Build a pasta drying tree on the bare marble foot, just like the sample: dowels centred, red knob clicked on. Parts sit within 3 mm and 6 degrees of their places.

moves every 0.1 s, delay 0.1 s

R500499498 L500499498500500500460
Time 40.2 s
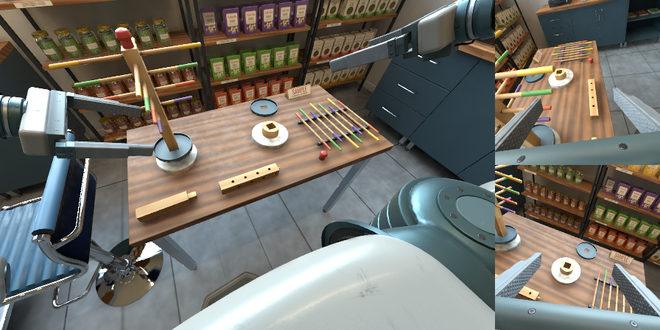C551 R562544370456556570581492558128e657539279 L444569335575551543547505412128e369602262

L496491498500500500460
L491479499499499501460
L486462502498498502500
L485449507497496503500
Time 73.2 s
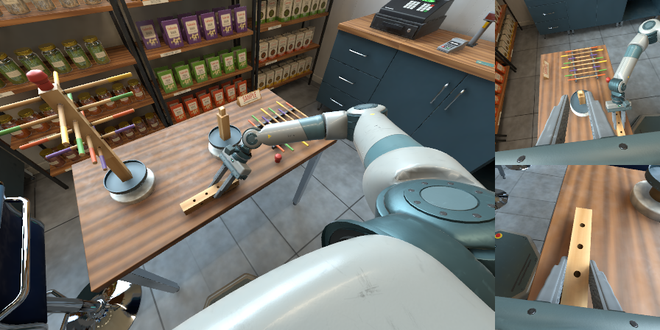C551 R468658345442571460444501583036e588586360 L445520388553576537557500418030e397525301

R501461503507495500500
R502459509511491499500
R504457516515488499500
R504456522518486499500e494468511
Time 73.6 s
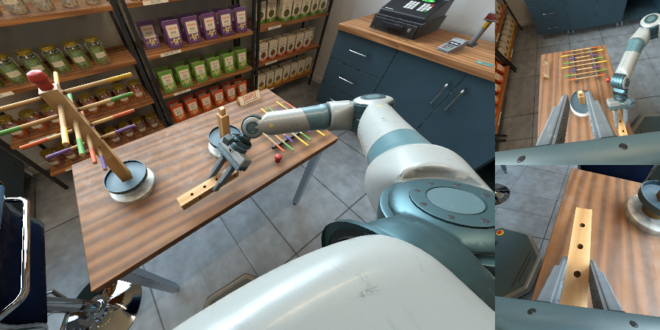C551 R468645346444574462440495580036e589579362 L445520388553576537557500418030e397526301

R505459526519486499500e494468510
R506461529519486499500
R507463530519486499500
R507464531520486499500
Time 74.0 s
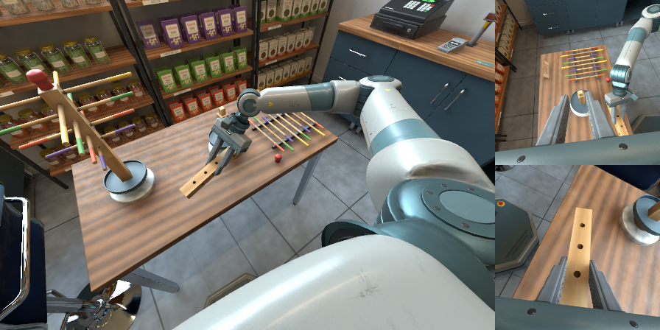C551 R470631355451582470427480566036e587568365 L445520388553576537557500418030e397525301

R507466531520486499500
R507467531520486498500
R507467530520486498500
R506466530520486498500
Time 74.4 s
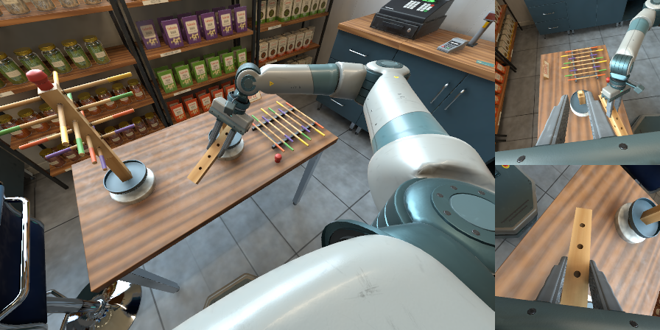C551 R473620366456588482417468547036e587559367 L445520388553576537557500418030e397525301

R506466529520486498500
R506466529520486497500
R506466528520486497500e496478503
R505465527520486497500e498478501
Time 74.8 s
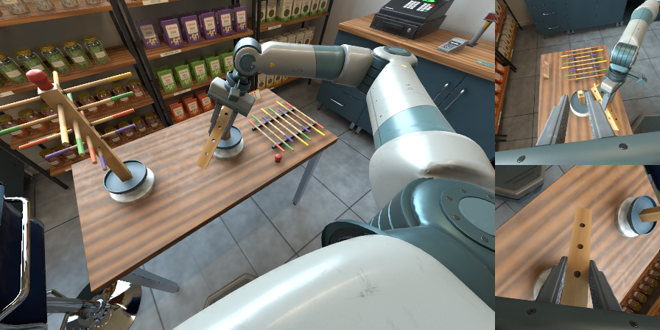C551 R475609376460592497410462524036e586552367 L445520388553576537557500418030e397525301

R504464527520486497500e497479501
R504463526520486497500e499481500
R503463526520487497500e497482500
R502463525520487497500e497484500
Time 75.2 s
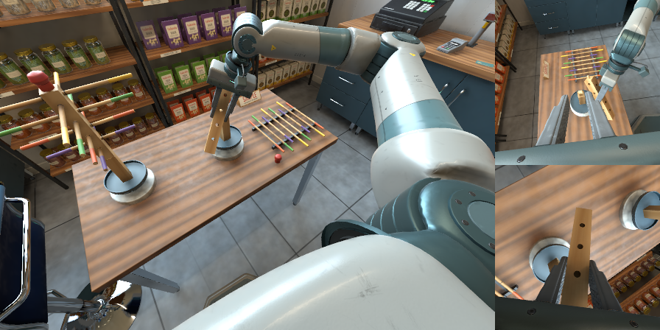C551 R477598386463592512407463499036e586545368 L445521388553576537557500418030e397526301

R501462525520487497500e499482499
R500461524520487497500e498483499
R500462524520487496500
R499462524521487496500
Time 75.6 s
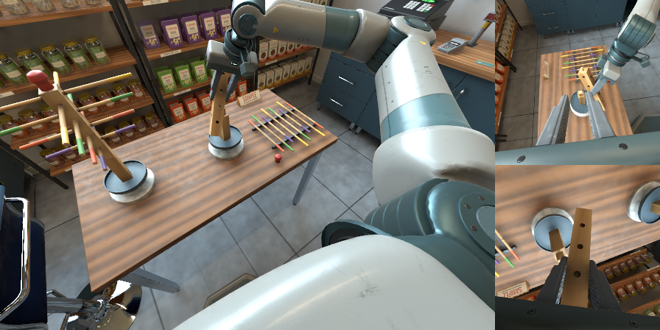C551 R478585395463589527408469476036e586539367 L445520388553576537557500418030e397526301

R498463523521487496500
R497465523521487497500
R496468521520487497500
R496473520520487497500
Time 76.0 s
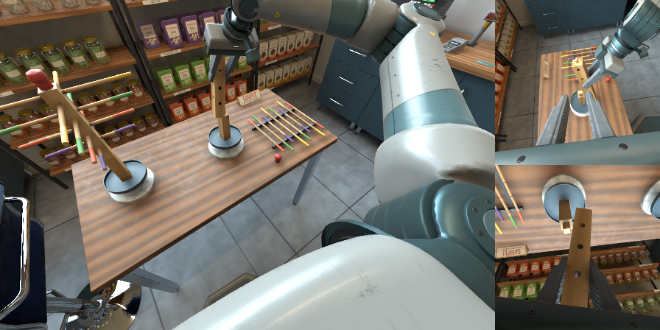C551 R477573404462582543412482456036e586534366 L445520388553576537557500418030e397525301

R496483516518488497500
R496494511516490497500
R497507505511493498500
R498517501
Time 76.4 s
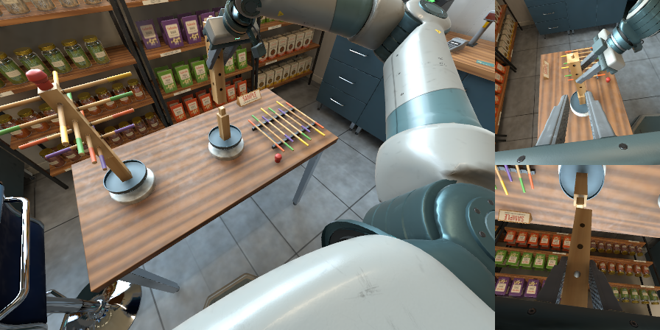C551 R476566410458573554419496442036e587533366 L445520388553576537557500418030e397525301

R500519499
hold
hold
hold
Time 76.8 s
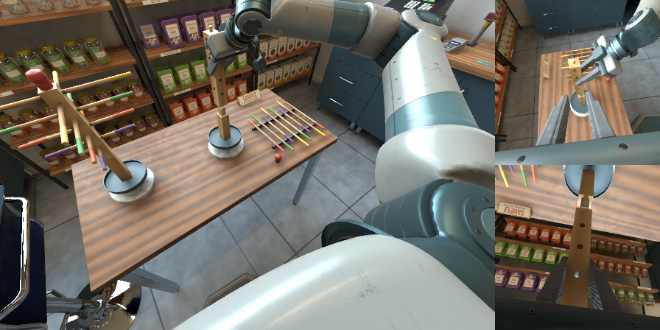C551 R476572411457571556421500439036e588537366 L445520388553576537557500418030e397525301

hold
hold
R500501497
R500504497
R500509496
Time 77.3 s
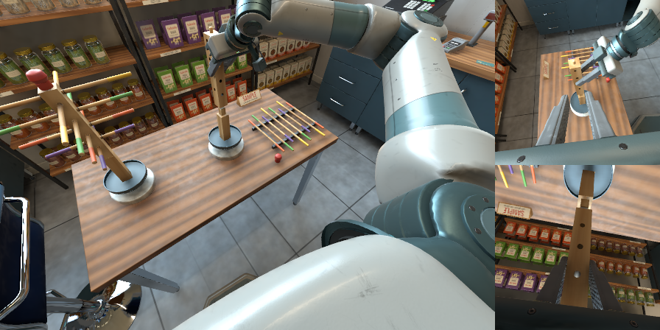C551 R476573411457571556421500439036e589537366 L445520388553576537557500418030e397525301

R500512497
R500514498
R500516498
R500518498
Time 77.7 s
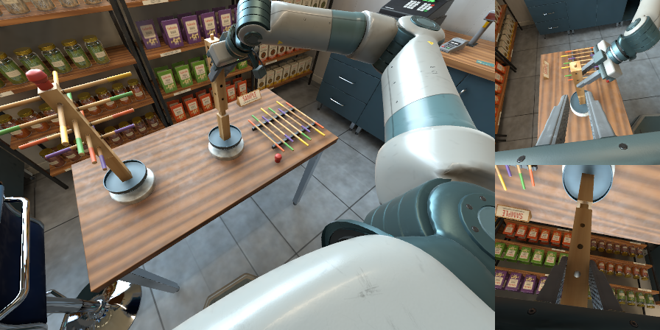C551 R476577411457571556421500439036e589539366 L445520388553576537557500418030e397525301

R500518498501500501500e502508500
R500513498
hold
hold
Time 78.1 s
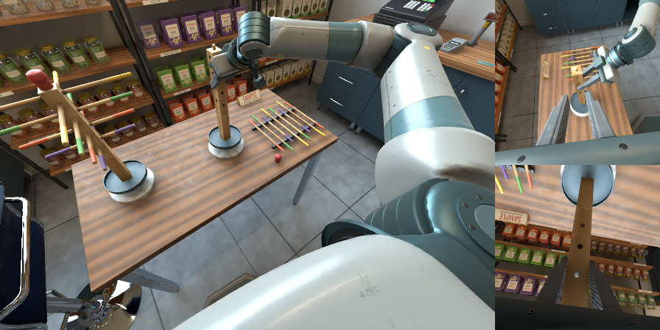C551 R476583411456570556421500439036e590542366 L445520388553576537557500418030e397525301

hold
hold
R499500499500500500518
hold
hold
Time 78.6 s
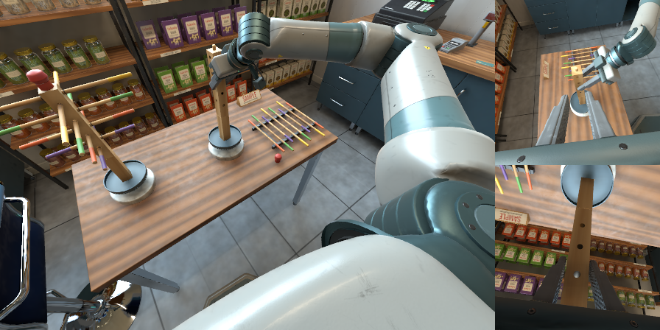C551 R476583411457570556421500439054e590542366 L445520388553576537557500418030e397525301

R500499498
R503492494 L505501501
R508482488 L513504508
R512471482500501500500 L525510516
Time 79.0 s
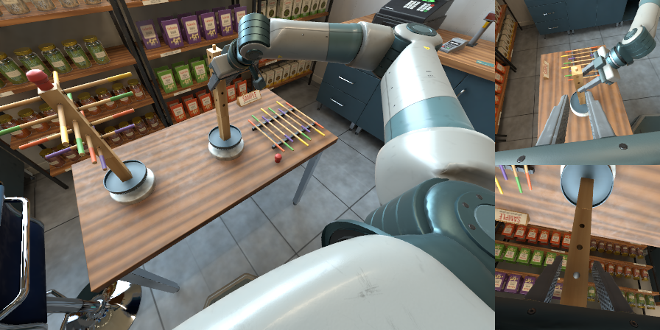C551 R476583410457570556421500439054e590542366 L445520388553576537557500418030e397525301

R515468480 L535515523501500500500
R516470481498504502500 L542521527
R516477485495508505500 L544524528
R517485490492513508500 L544526527
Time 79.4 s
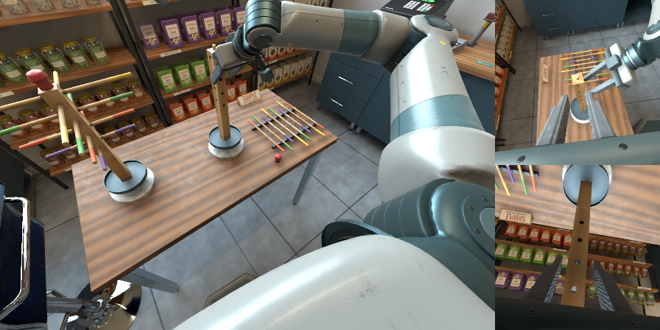C551 R481574405457570557420499440054e594538364 L455525396553576537557500418030e405526305

R519494495490516510500 L541528525500500500500
R520501498489518511500 L535528521
R521507501489518512500 L526526515
R521511504489518512500 L515520509e516511507
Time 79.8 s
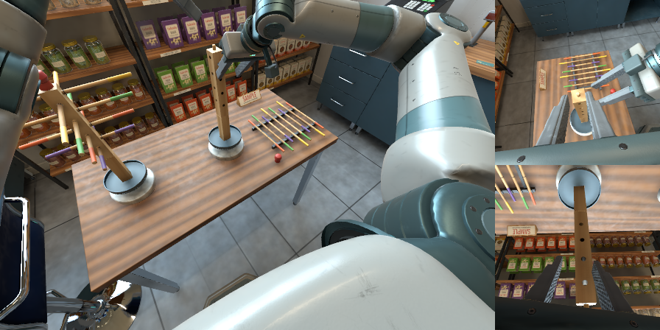C551 R487571402459571557412484456054e598538362 L470535405553577536556500417030e417528310

R520515505489518512500 L506511503e510508505
R519516506489518511500
R520518507489518511500
R520518508489518511472
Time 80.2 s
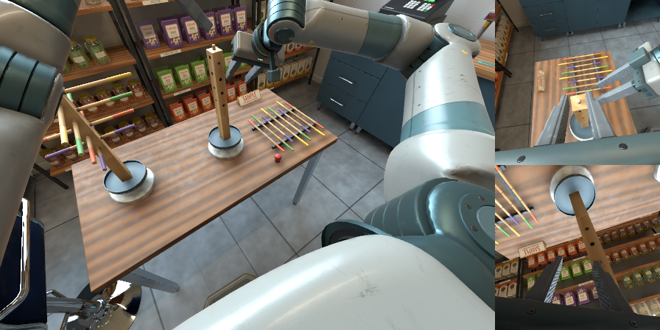C551 R494576404461573556408467478054e604541359 L474540408553576536556500417030e420531311

R520520508489519512500
R520520508490519512500
R519520508490519512500
R520519508490518511500
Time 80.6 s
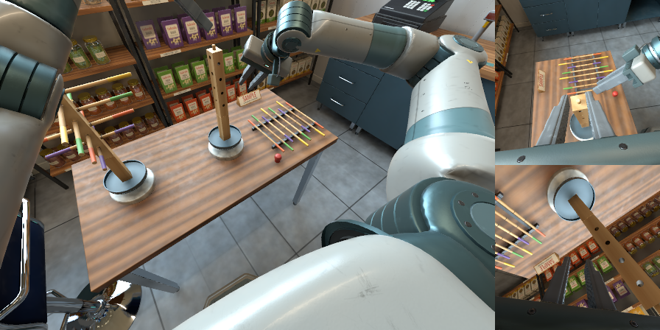C551 R501583408462575554412453504026e609545356 L474540408553576536556500417030e420531311

R519520507490518512500e512508491
R519520507490518512500e513506491
R519520507490519512500
R519519507490519512500
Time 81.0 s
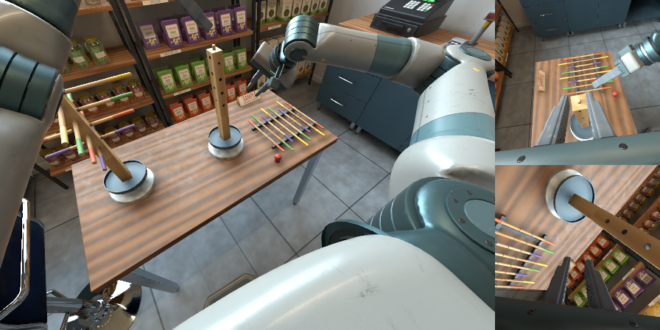C551 R508590411463576553423443528026e614548353 L474540408553576536556500417030e420531311

R519519507490519511500
R519519507490519511500
R519519506490519512500
R519519506490519512500
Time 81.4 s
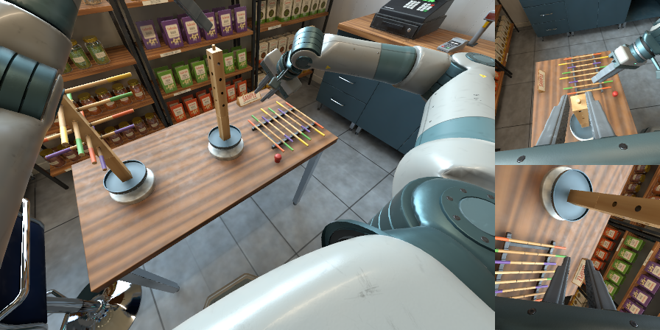C551 R514597414465578552440439551026e618551350 L474540408553576536556500417030e420531311

R519518505491519512500
R519517505491519511500
R519517505491519511500
R519517505491519511500
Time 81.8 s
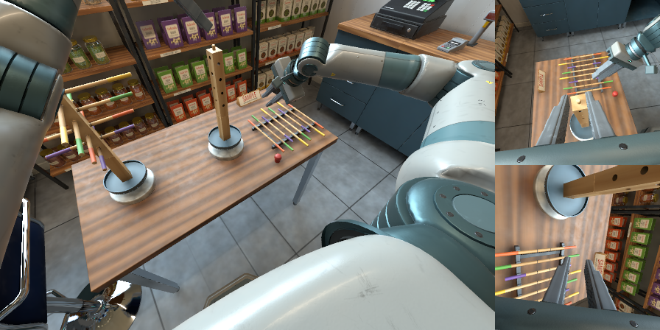C551 R521604416465579551463438569026e622553346 L474540408553576536556500417030e420531311

R519517504491519512500
R519517504491519512500
R519516504491520512500
R519516503491520511500
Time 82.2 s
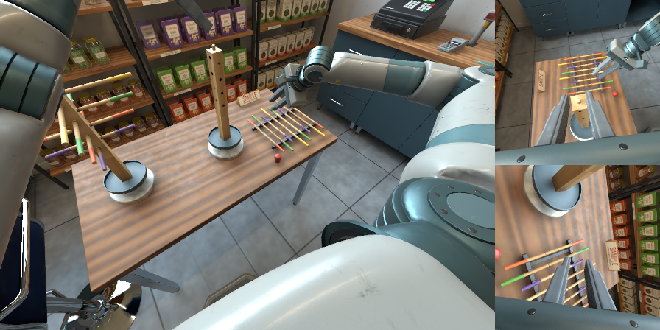C551 R527610418466579550488443582026e625554343 L474540408553576536556500417030e420531311

R519516503491520511500
R519517502491519511500
R519516503492519511500
R519517502492519511500
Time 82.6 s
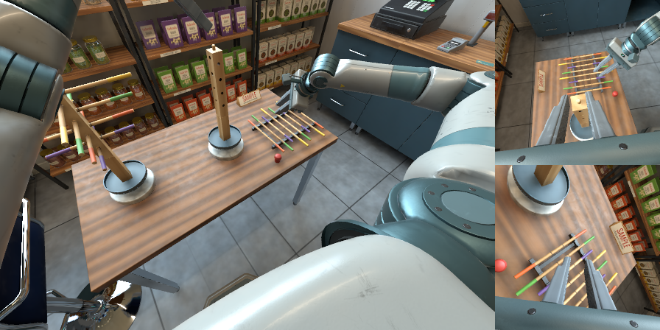C551 R534616420467580549516453587026e628555340 L473540408553576536556500417030e420531311

R518516502492520511500
R519517502491520511500
R517517502491520512500
R517519501491520512500
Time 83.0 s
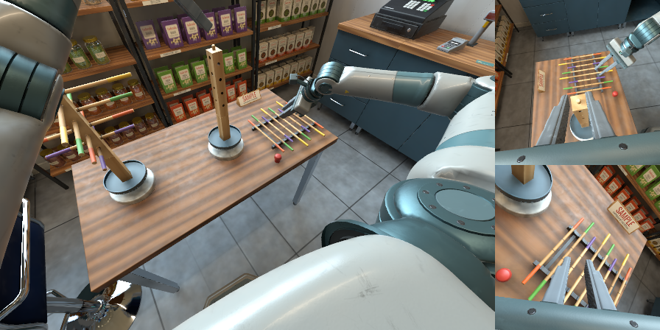C551 R541622421467581549541466584026e630556337 L473540408553576536556500417030e420531311

R516519502491520511500
R514521502492519511500
R512522503492519511500
R509525504492519511500
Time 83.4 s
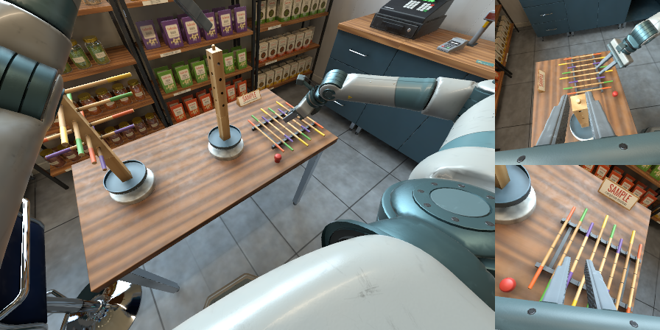C551 R546629422467582548564482575026e632557336 L473540408553576536556500417030e420531311

R505525505492517510500
R501525505494514508500e491508509
R497523506496509505500e489508511
R495517504e490506510
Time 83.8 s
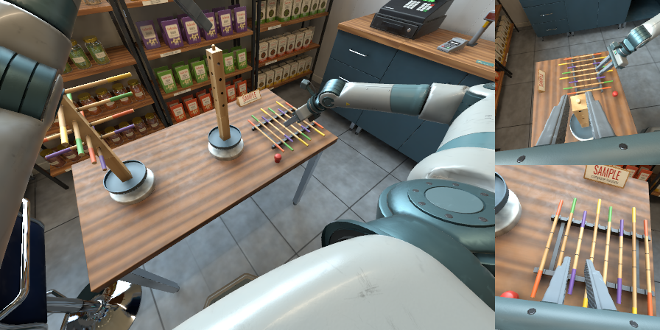C551 R549638424467582547579497561026e631559336 L473540408553576536556500417030e420531311

R497509502
hold
hold
hold
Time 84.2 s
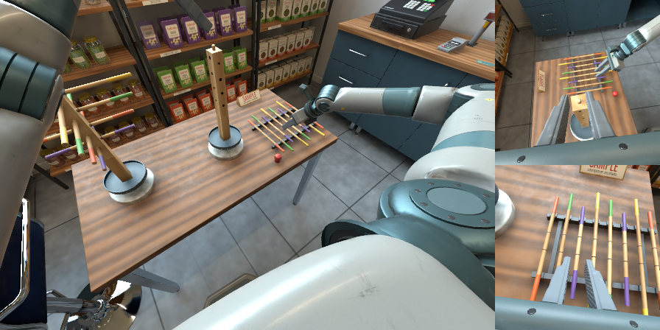C551 R548643425467582547582500558026e629560338 L473540408553576536556500417030e420531311

hold
R496509503500500501500 L504509501500500501494
R494520507 L509518504
R493531509 L511526506
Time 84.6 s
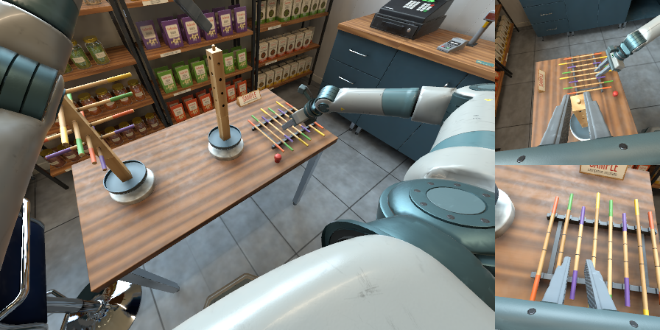C551 R547645426467582547581500558026e629560339 L474542408553577536556500417024e420532311

R494534509 L510527506
R495532506 L507524504
R497525503 L505518501
R498515500 L502511499
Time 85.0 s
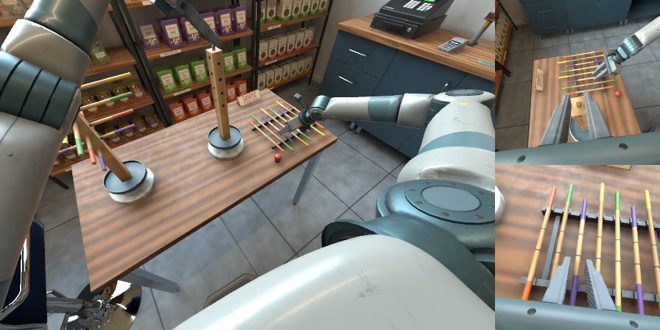C551 R545656429466582546581501558026e624566342 L477551411553577536556500417024e422537312

hold
hold
R500499499
hold
R500499499500500500474 L500499498500500500476
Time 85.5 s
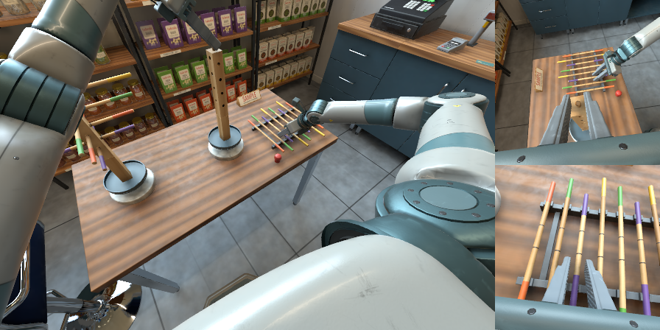C551 R545659429466582547581500558026e623568343 L478553411553577536556500417024e422539312

hold
L500499497
hold
R499491498
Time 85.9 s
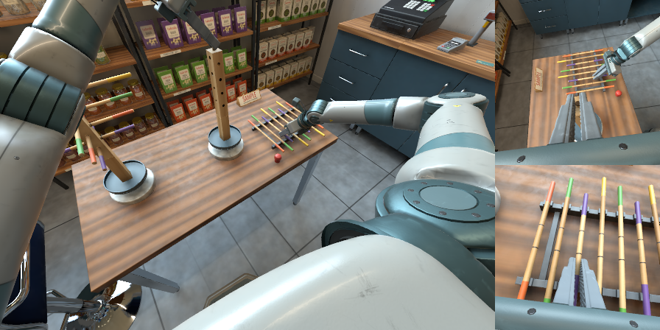C551 R545659429466582546581500558008e623568343 L478553411553577536556500417009e422539312

R499479498
R497465494500500502500
R493456486498500504500
R486453474495500508500
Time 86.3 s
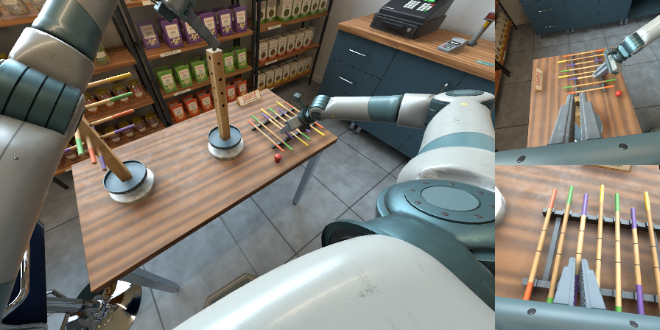C551 R545653428466582547581501558008e624566342 L478553411553577536556500417009e422539312

R477454461493499511500
R471458451491499514500
R466460445490499517500
R464462442488499519500
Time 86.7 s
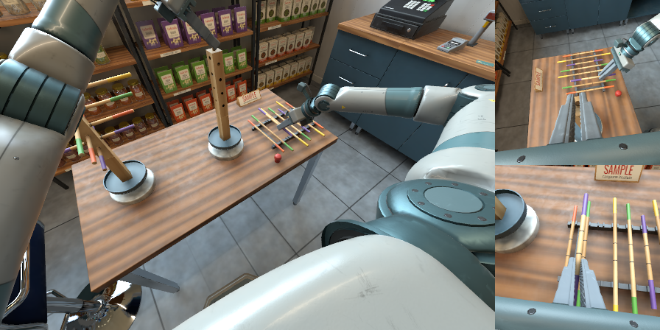C551 R536636414453579539580519557008e631559336 L478553411553577536556500417009e422539313

R463463441487498519500
R465463441486498519500
R466462441486498518500
R469461440486498517500
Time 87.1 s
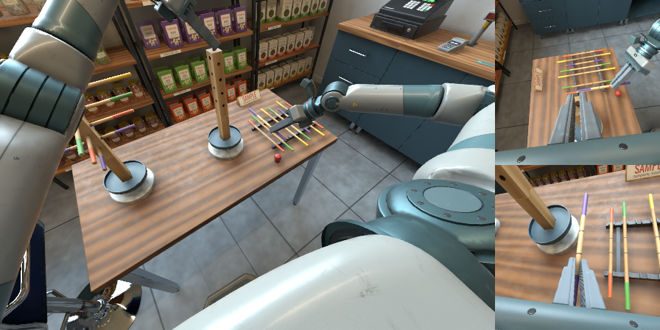C551 R525625397438573529574541554008e635556332 L478553411553577536556500417009e422539313

R470460440486497516500
R471460442487497514500
R472461445488497513500
R473466455490498511500
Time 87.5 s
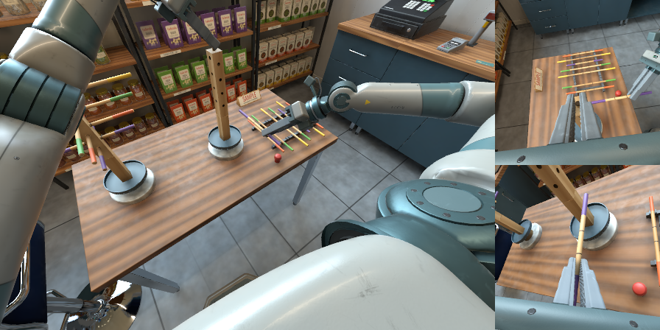C551 R515612378426565516563561548008e639552327 L478553411553577536556500417009e422539313

R475473469493498508500
R477483488495499505500
R479491505
R483496512
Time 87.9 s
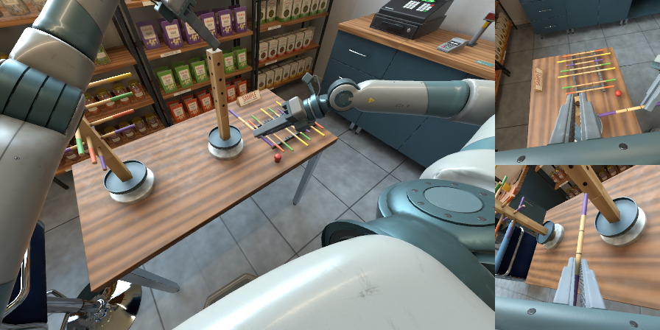C551 R507604369420559510557570543008e639552327 L478553411553577536556500417009e422539313

R490498509500500501500
hold
hold
hold
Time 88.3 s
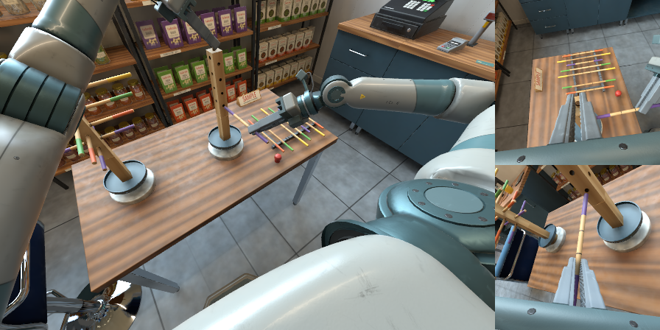C551 R504603372419558509556571543008e636554331 L478553411553577536556500417009e422539313

hold
hold
hold
R499500499
hold
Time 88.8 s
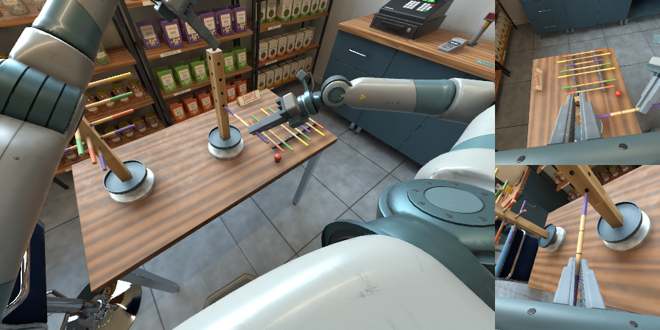C551 R504603372419558509556571543008e636554331 L478553411553577536556500417009e422539313

hold
hold
R499498500500500500509
R498498501
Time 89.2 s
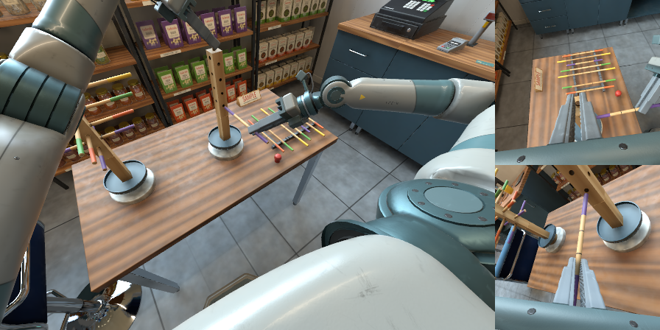C551 R504604372419558509556571543008e636554331 L478553411553577536556500417009e422539313

R495498504e495499508
R493498506e491500510
R491498509
R490499510
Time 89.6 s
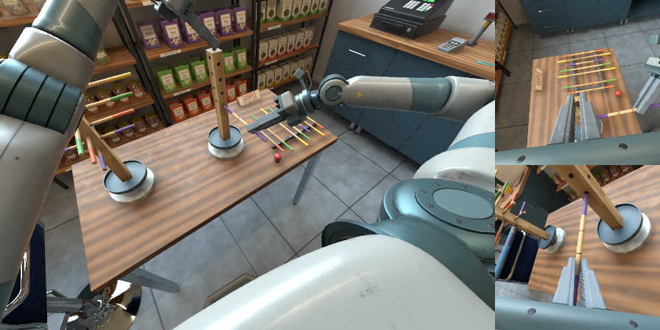C551 R502603374419558509556571543009e635554333 L478553411553577536556500417009e422539313

R493499508
hold
hold
hold
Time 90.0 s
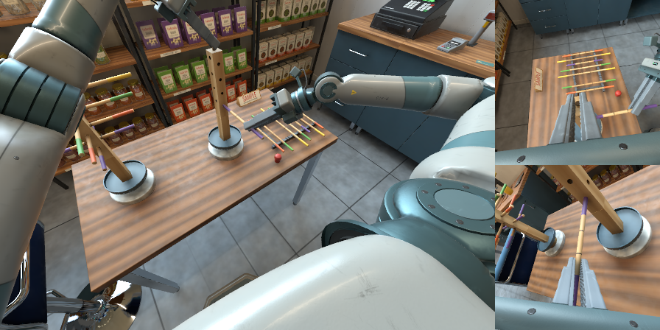C551 R501603377419558509556571543009e632555335 L478553411553577536556500417009e422539313

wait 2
R491499509
R483499520
R473499533
R467499540
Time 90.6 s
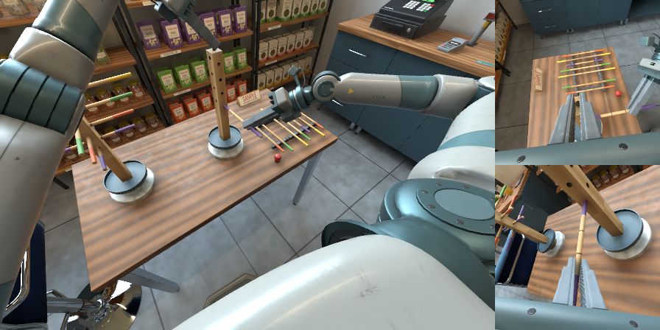C551 R498603380419558509556571543009e630556338 L478553411552577536556500417009e422539313

R464499543
R465499542
R470498535
R477498527
